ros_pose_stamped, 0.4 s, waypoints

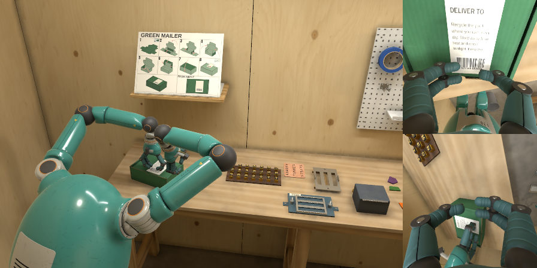R 476 -109 988, 43 2 -90, -90 -3 -43, 16, tips 0 -17 129, 12 16 131, -12 16 131. L 498 60 908, 0 1 -100, 3 -100 -1, 29, tips 0 23 130, 12 -24 134, -12 -21 131. Base. Camera -598 -903 1863, 74 47 -47, 53 -85 -2
right_pose: {position: {x: 0.4758, y: -0.1090, z: 0.9876}, orientation: {x: -0.700, y: 0.679, z: -0.153, w: 0.159}}
right_gripper: {position: 0.0163}
right_thumb: {thumb_x: 0.0000, thumb_y: -0.0174, thumb_z: 0.1291}
right_index: {index_x: 0.0115, index_y: 0.0160, index_z: 0.1309}
right_middle: {middle_x: -0.0115, middle_y: 0.0162, middle_z: 0.1307}
left_pose: {position: {x: 0.4983, y: 0.0602, z: 0.9075}, orientation: {x: -1.000, y: -0.015, z: -0.002, w: 0.006}}
left_gripper: {position: 0.0288}
left_thumb: {thumb_x: 0.0000, thumb_y: 0.0234, thumb_z: 0.1304}
left_index: {index_x: 0.0115, index_y: -0.0243, index_z: 0.1335}
left_middle: {middle_x: -0.0115, middle_y: -0.0206, middle_z: 0.1306}
base: {forward: 0.0000, left: 0.0000, turn_left: 0.000}

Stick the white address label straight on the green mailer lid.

right_pose: {position: {x: 0.4755, y: -0.1089, z: 0.9869}, orientation: {x: -0.700, y: 0.679, z: -0.152, w: 0.159}}
right_gripper: {position: 0.0166}
right_index: {index_x: 0.0115, index_y: 0.0167, index_z: 0.1310}
right_middle: {middle_x: -0.0115, middle_y: 0.0163, middle_z: 0.1306}
left_pose: {position: {x: 0.4936, y: 0.1067, z: 0.9476}, orientation: {x: -0.999, y: -0.041, z: -0.024, w: -0.001}}
left_gripper: {position: 0.0265}
left_thumb: {thumb_x: 0.0000, thumb_y: 0.0223, thumb_z: 0.1297}
left_index: {index_x: 0.0115, index_y: -0.0217, index_z: 0.1310}
left_middle: {middle_x: -0.0115, middle_y: -0.0205, middle_z: 0.1307}
base: {forward: 0.0001, left: -0.0001, turn_left: 0.000}
